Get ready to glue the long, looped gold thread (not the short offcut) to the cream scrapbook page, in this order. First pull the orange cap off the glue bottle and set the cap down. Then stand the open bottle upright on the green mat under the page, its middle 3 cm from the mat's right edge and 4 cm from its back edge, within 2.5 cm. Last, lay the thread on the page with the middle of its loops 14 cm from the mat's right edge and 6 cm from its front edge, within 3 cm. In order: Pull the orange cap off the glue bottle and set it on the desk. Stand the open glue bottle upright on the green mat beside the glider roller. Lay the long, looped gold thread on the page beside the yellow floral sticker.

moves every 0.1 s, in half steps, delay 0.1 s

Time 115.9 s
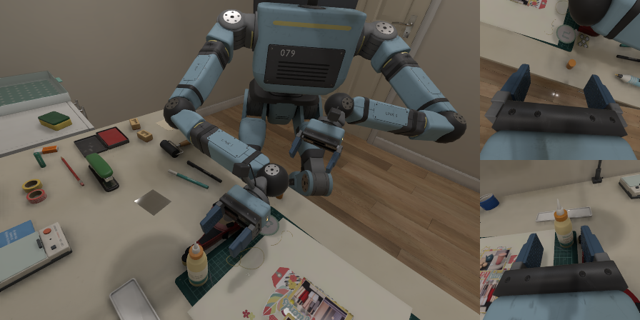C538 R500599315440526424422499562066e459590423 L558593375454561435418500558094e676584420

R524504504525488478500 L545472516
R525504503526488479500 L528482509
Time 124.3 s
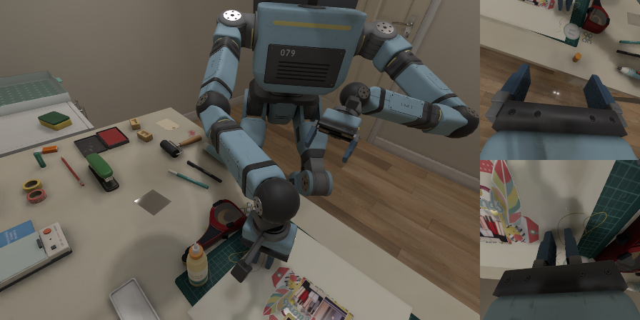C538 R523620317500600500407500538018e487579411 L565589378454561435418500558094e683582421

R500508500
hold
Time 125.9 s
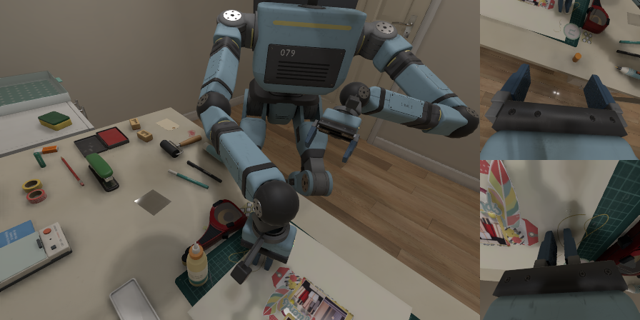C538 R524620317500600500407500538013e487579411 L565589378454561435418500558094e683582421

R500504500500500500497
hold
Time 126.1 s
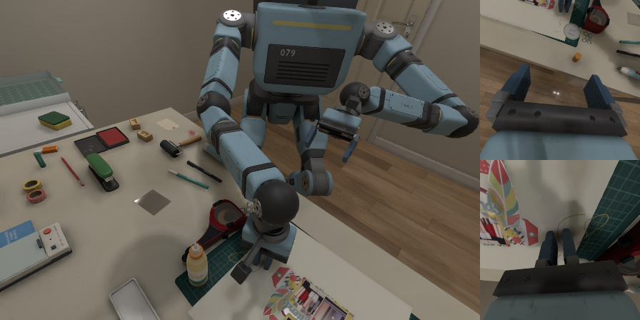C538 R524620317500600500407500538011e487579411 L565589378454561435418500558094e683582421

R500504500500500500497
hold
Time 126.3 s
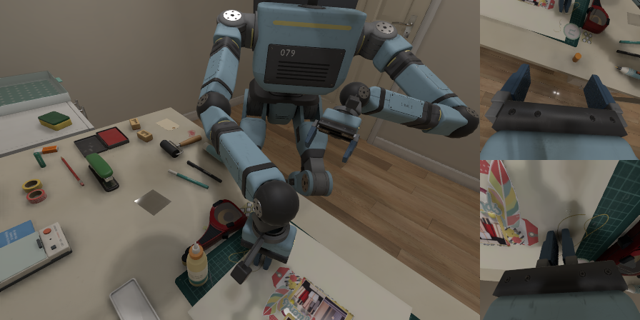C538 R524620317500600500407500538006e487579411 L565589378454561435418500558094e683582421

R500504500500500500497
hold
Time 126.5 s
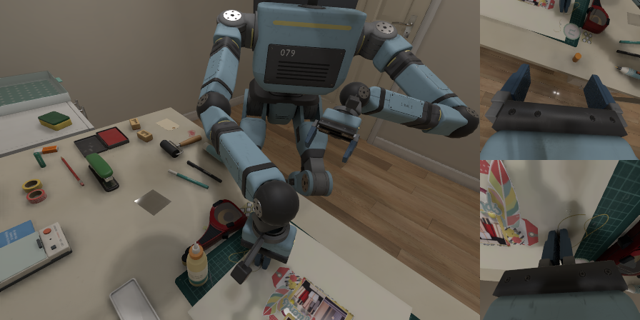C538 R524620317500600500407500538001e487579411 L565589378454561435418500558094e683582421

hold
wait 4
R500498500
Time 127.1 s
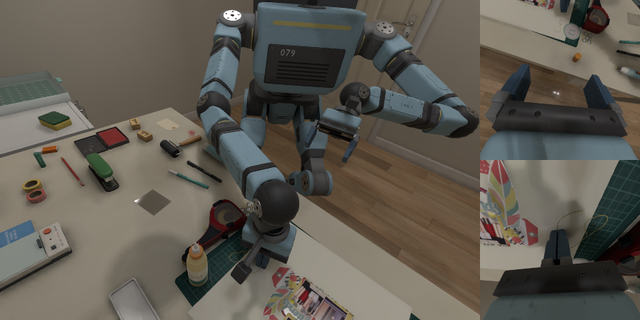C538 R524620317500600500407500538001e487579411 L565589378454561435418500558094e683582421

R500490500
R500480500
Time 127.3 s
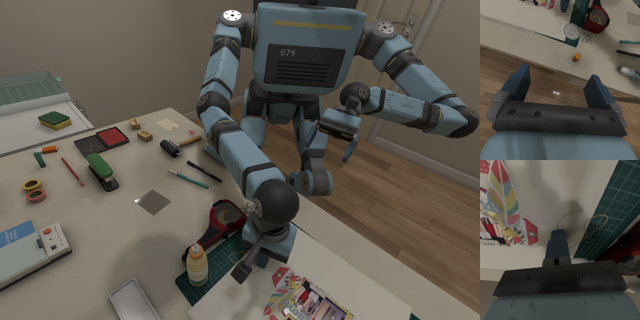C538 R524620318500600500407500537000e487579411 L565589378454561435418500558094e683582421

R500472500
R498476499
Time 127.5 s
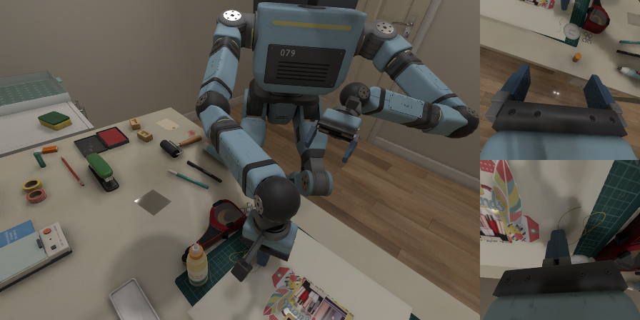C538 R524617318500600500407500537000e487578411 L565589378454561435418500558094e683582421

R500484500
hold
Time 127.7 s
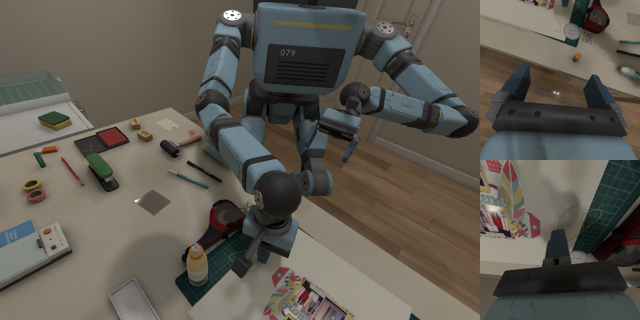C538 R523614317500600500407500538000e486577410 L565589378454561435418500558094e683582421

R500498500
hold
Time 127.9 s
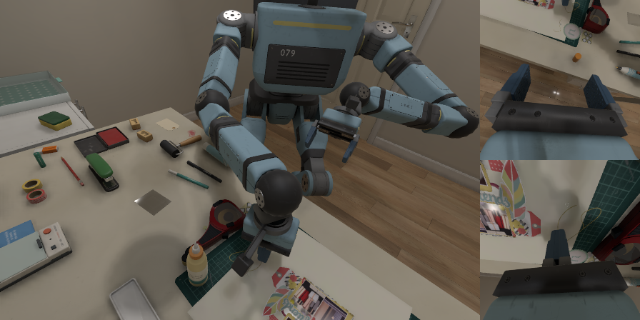C538 R524614318500600500407500538000e486577410 L565589378454561435418500558094e683582421

hold
hold
hold
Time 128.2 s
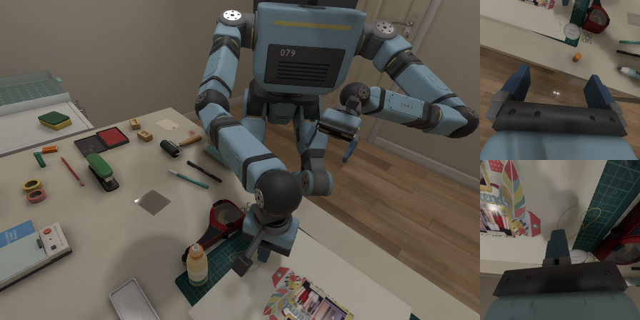C538 R523614317500600500407500538000e486577410 L565589378454561435418500558094e683582421

hold
hold
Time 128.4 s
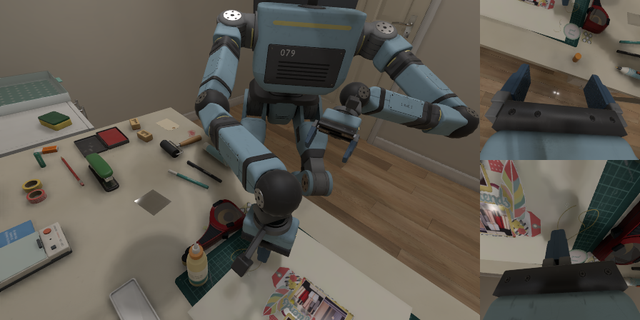C538 R523614317500600500407500538000e486577410 L565589378454561435418500558094e683582421

hold
hold
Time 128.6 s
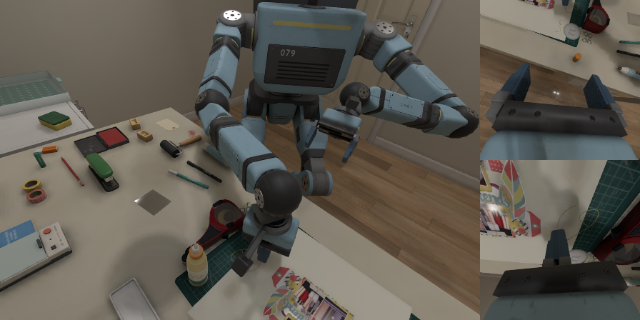C538 R523614317500600500407500538000e486577410 L565589378454561435418500558094e683582421

hold
hold
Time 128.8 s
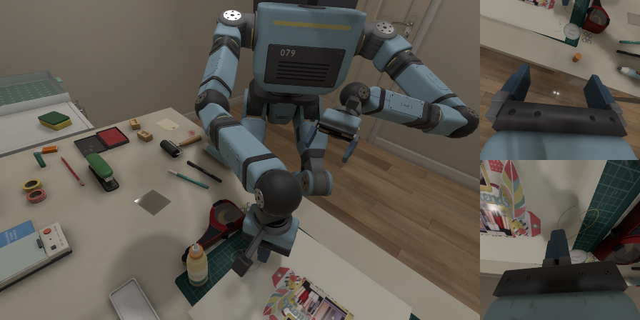C538 R523614317500600500407500538000e486577410 L565589378454561435418500558094e683582421

hold
hold
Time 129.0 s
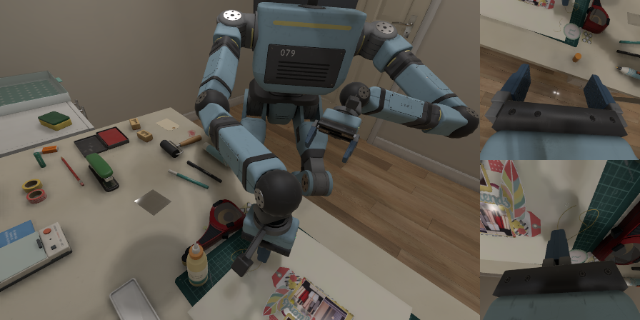C538 R523614317500600500407500538000e486577410 L565589378454561435418500558094e683582421

hold
hold
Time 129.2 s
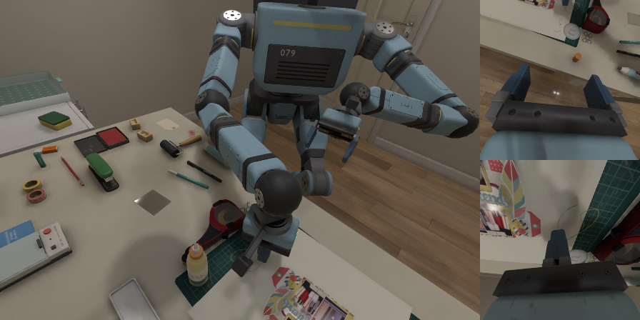C538 R523614317500600500407500538000e486577410 L565589378454561435418500558094e683582421

hold
hold
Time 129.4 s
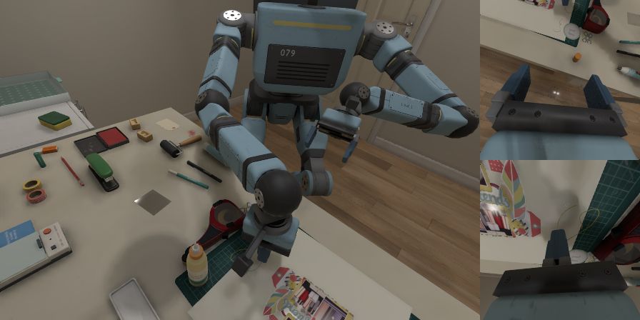C538 R523614317500600500407500538000e486577410 L565589378454561435418500558094e683582421

hold
hold
hold
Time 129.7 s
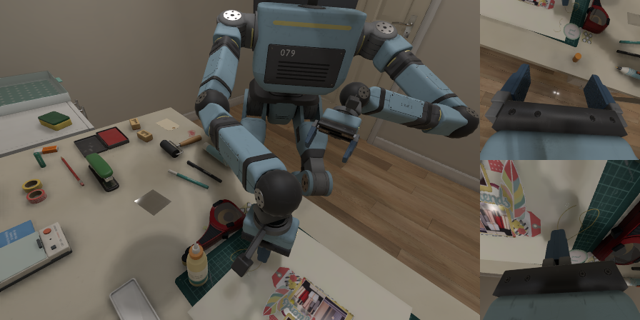C538 R523614317500600500407500538000e486577410 L565589378454561435418500558094e683582421

hold
hold
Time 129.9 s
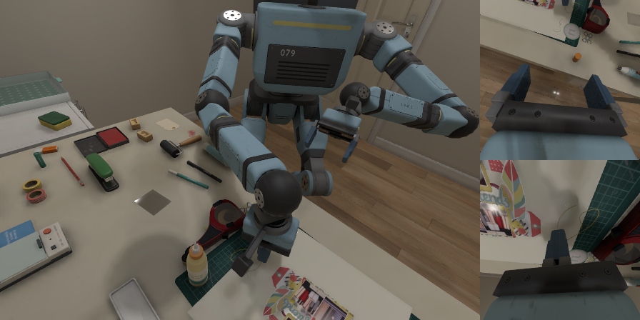C538 R523614317500600500407500538000e486577410 L565589378454561435418500558094e683582421

hold
hold
R503486499
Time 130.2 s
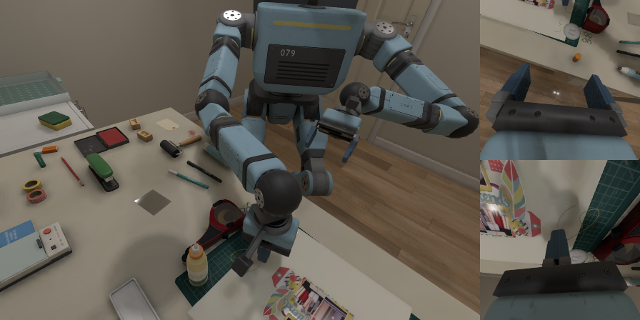C538 R523614317500600500407500538000e486577410 L565589378454561435418500558094e683582421

R504466501
R506438502
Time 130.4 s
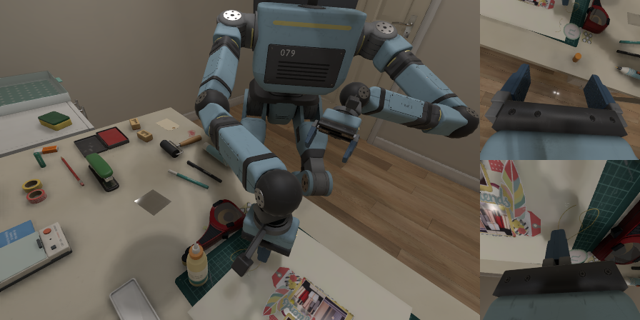C538 R524613317500600500407500538000e487577410 L565589378455561435418500558094e683582421

R510420502
R524414504
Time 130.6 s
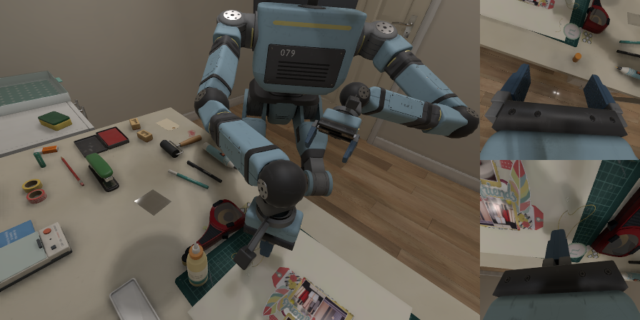C538 R524604318500600499407500538000e486572409 L565589378454561435418500558094e683582421

R539424510
R559446514
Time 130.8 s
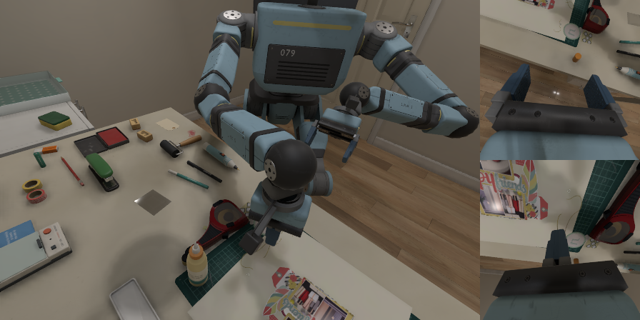C538 R527597318500600499407500537000e487571408 L565589378454561435418500558094e683582421

R576472516
R578504518
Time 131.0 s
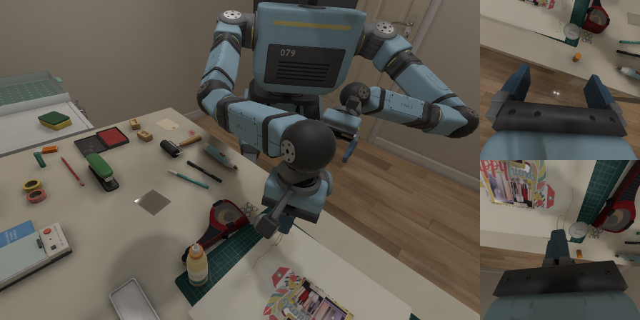C538 R535590320500600499407500538000e493568407 L565589378455561435418500558094e683582421

R569532516
R542558510
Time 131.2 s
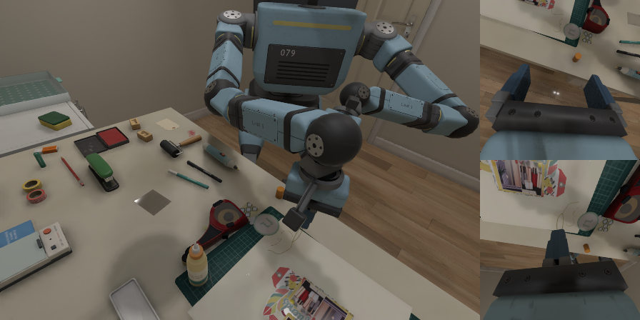C538 R542590322500600499407500538000e495568407 L565589378454561435418500558094e682582421

R515576503
R496584499e495530507
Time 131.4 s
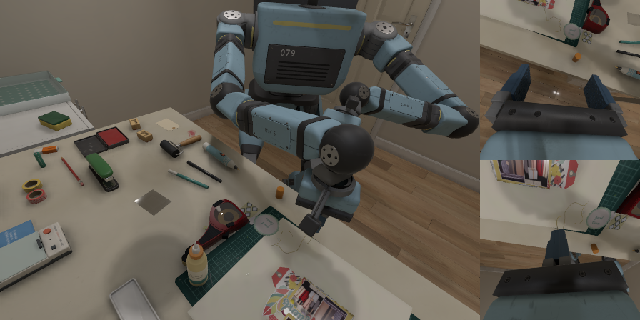C538 R547596323500600500407500538000e498571408 L565589378454561435418500558094e682582421

R490582498
R490570498
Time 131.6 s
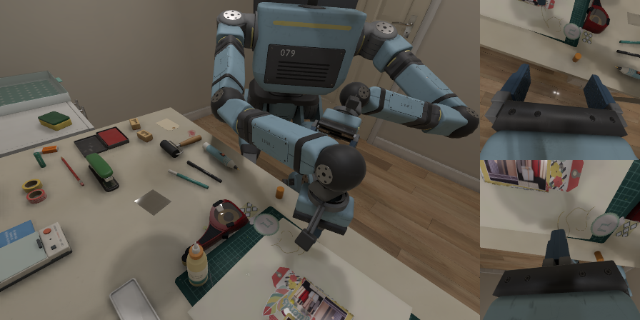C538 R547606323500600500407500537000e498574409 L565589378455561435418500558094e683582421

R491556499
R494536498
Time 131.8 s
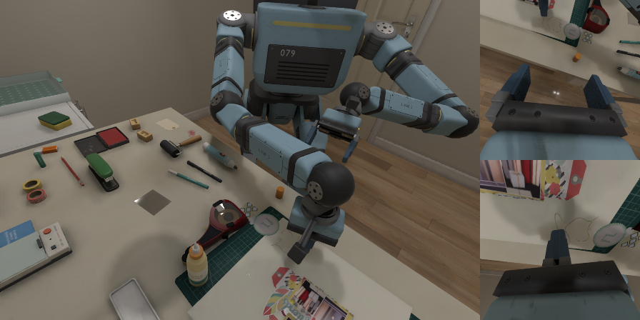C538 R546614323500600500407500537000e498577410 L565589378455561435418500558094e683582421

R497520501
R500508500500500500500
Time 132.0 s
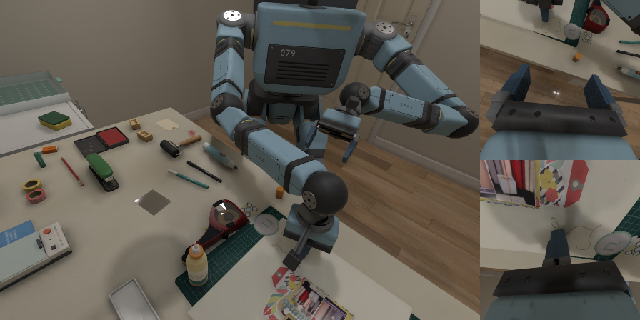C538 R545619322500600500407500538000e498579411 L565589378455561435418500558094e683582421

hold
hold
